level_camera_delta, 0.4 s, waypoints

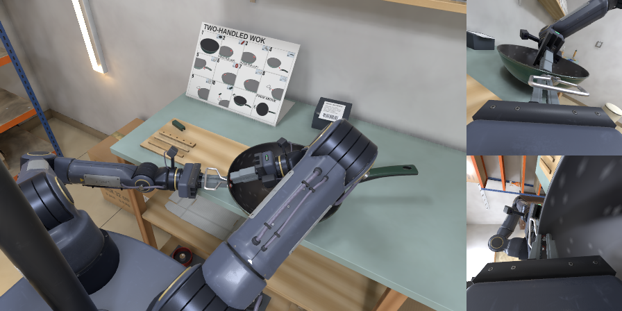R 9 662 639, -94 35 4, 35 92 19, 8. L -25 679 638, 100 1 -7, -6 -19 -98, 7. Base. Camera 746, 0 67 74, 100 0 0

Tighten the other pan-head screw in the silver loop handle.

R499500500466513501498 L500500500500500500497 B500500500
